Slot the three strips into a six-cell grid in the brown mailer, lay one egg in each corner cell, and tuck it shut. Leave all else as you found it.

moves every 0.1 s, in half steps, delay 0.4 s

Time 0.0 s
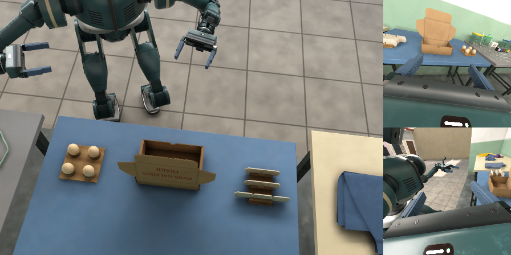C562 R390739444596507528529485405110e310781482 L509762458465509407407502536110e532800571

hold
B501501499
B503504497
B506508494
B509512491
B511516488
B514520486
B517523484
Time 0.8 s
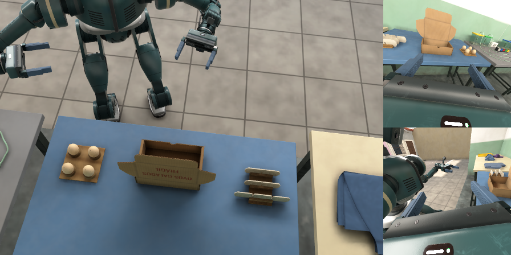C562 R391739444596507527528485405110e311781482 L509762457464509407407502536110e532800570

B519526481
B521529479
B523531477
B525533475
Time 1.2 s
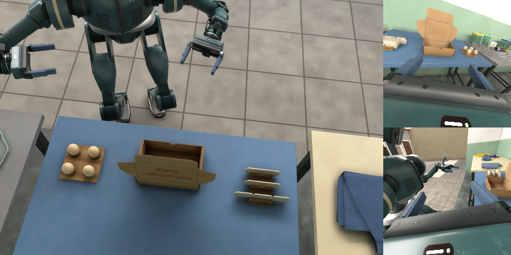C562 R396739442597507524524485404110e317781483 L515762451461509408408502540110e541800563

B526534474
B526535474
B527536473
B528537473
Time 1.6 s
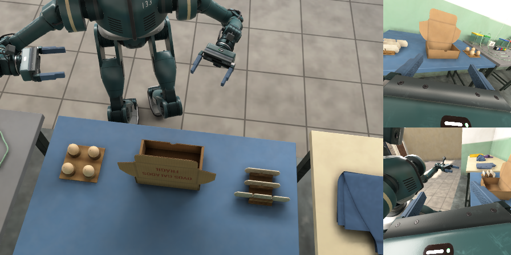C562 R405739438598507517518485403110e328781484 L524762439455509411411502546110e557800550

B528537473
B527537473
B526536473
B525534474
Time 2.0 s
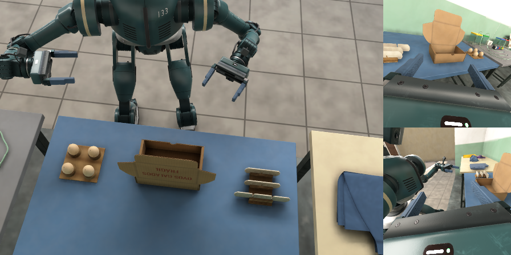C562 R415739433599507509510485402110e342781485 L534762424447509415415502553110e576800532

B524532476
B522530478
B521528480
B519525482
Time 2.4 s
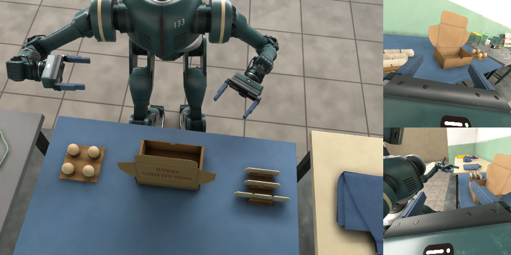C562 R425739427600507501502485401110e357781485 L543762408441509420420502560110e594800512

B516522484
B513518486
B510515489
B508511492
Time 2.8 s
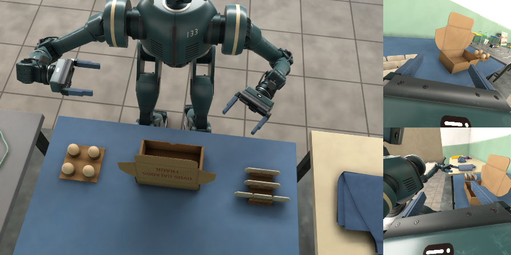C562 R432739421600507494495485401110e369781483 L549762395435509424424502565110e607800494

B505507495
hold
hold
hold
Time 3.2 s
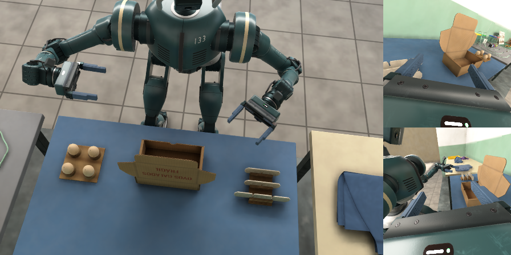C562 R437739417599507490491485401110e376781482 L552762387432509427427502568110e615800483

hold
hold
R494512481505508503460 L505502488503506491460
R489526459511518507460 L511502476507512483460
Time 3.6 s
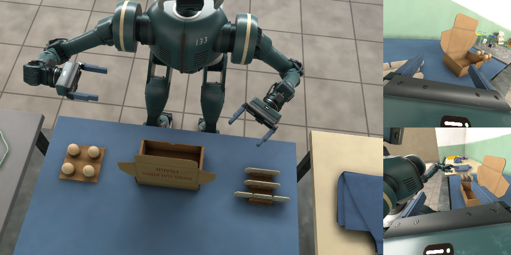C562 R437739417599507489491485402110e378781482 L552762386432509427427502568110e616800480

R484536442515524508460 L517504466509516476460
R482542434518526509460 L520504462509520474460
R481544433518528511464 L521504460510520472460
R479544433518528511500 L521504460510520472460
R479544433518530509500 L522502462510520472460
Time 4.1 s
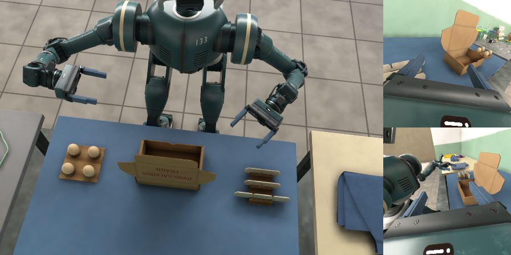C562 R436741413598510483484489402098e377780483 L553762383429515431430505572099e620796476

R479544433516530510500 L524502461511518474463
R481540439516528512500 L526504463511516474500
R481536445516526510500 L527504465509516474500
R484534448516526510500 L527504465509516476500
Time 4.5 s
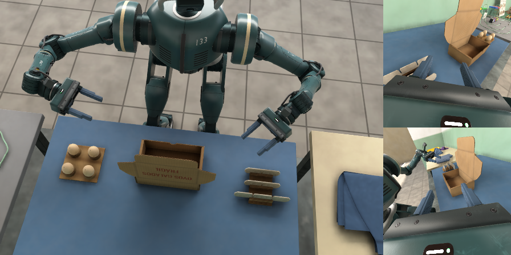C562 R432751398592520466465500406062e375775483 L558764374425535444445512582063e630780463

R485532452518528509500 L524504463511518474500
R487528458518528511500 L524504461510520472500
R489526466518528511500 L524502461510520472500
R494520475516528512500 L524502463510520472500
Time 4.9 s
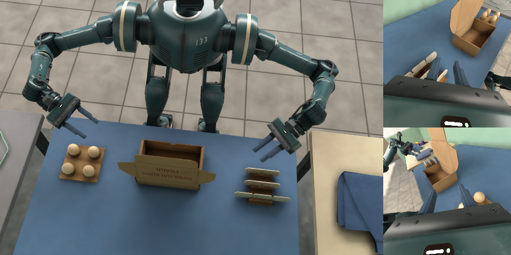C562 R428760384581532451446508416053e373769481 L563765366427554459460515590027e633765451

R497516482516528510500 L524504463510520472500
R498512486518530509500 L524508461510520472500
R499512490518528509500 L521514460510520472500
R500510492518528511500 L515524460510520472500e457456450
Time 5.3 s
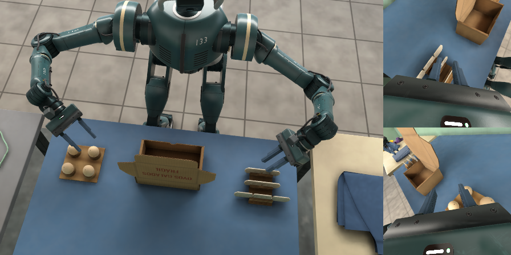C562 R425766375567546441429514431053e372765477 L568766357435571475477514596026e625765433

R500510492518528511500 L508536458510518472500e459450456
R499510490518530509500 L503538463509516476500e462456464
R499510490518530509500 L500534473507512481500
R498510492518528509500 L501522483503506489500
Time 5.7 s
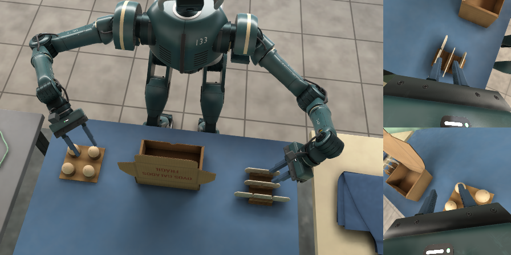C562 R425770371549558435415515450053e372763473 L573767349449585491496508600026e614758418

R498510494518528511500
R500510494518528511500
R500510494518528509500
R498510494518528509500 L500500500500500500500
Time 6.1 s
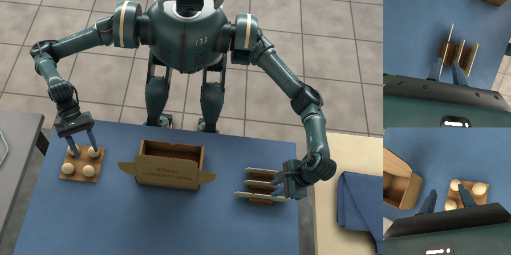C562 R424772369529570435405514472053e375764464 L574775341465594503510501600026e605750409

R499508496518528511500
R501508496516524510500
R499506496511518507500
R499504498506510505500
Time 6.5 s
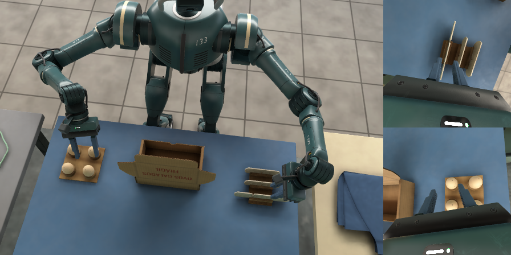C562 R424774368510581442401508495053e379765453 L574776340466594503511500599026e604749409

R500500500503504501500
hold
hold
L489518499500502500500
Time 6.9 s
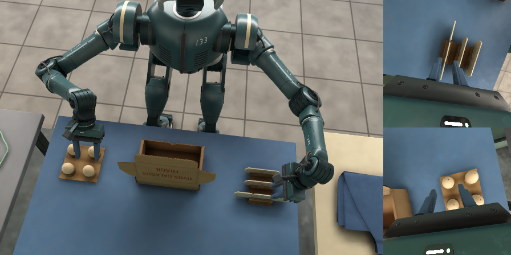C562 R424776367494587451401501513053e384764444 L574776340466594504511500599026e604749409

L481534500500504500500
L479540500500504500500
L483536499500504500500
L485534500
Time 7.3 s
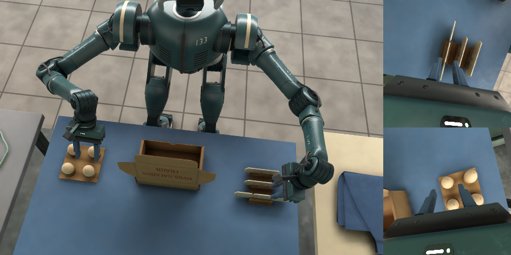C562 R424776367493587452401500515053e385764443 L574776340466594504511500599026e604749409

L488528502
L494516502
hold
hold
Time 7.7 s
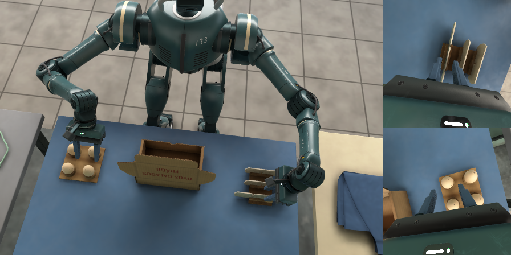C562 R424776367493587452401500515053e385764443 L570784340467594505514500599026e604753409

L500502500500500500496
hold
L500502500500500500496
L500500500
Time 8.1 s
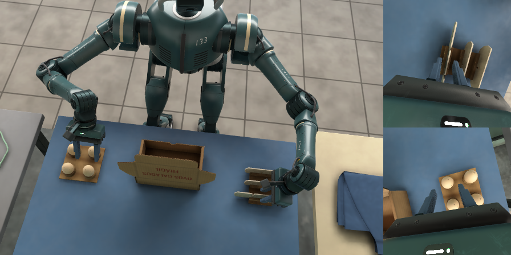C562 R424776367493587452401500515053e385764443 L568788341467594505514500599026e604755409

L500500500500500500496
hold
L500500500500500500496
hold
